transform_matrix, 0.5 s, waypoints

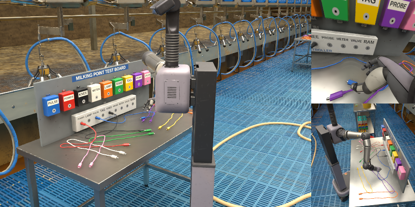R 250 -550 865, 52 37 -77, 55 -83 -2, 29, tips 13 11 104, 12 68 105, 5 37 62, -9 34 55. Base. Camera -14 1433 1530, 9 -95 -30, -100 -10 0
matrix: 0.653 0.554 0.516 0.250 0.416 -0.832 0.367 -0.550 0.633 -0.024 -0.774 0.865; gripper: 0.029; thumb: 0.013 0.011 0.104; index: 0.012 0.068 0.105; middle: 0.005 0.037 0.062; ring: -0.009 0.034 0.055
base: 0.000 0.000 0.000

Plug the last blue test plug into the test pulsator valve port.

matrix: 0.594 0.644 0.483 0.240 0.499 -0.765 0.407 -0.561 0.632 -0.001 -0.775 0.844; thumb: 0.013 0.010 0.104
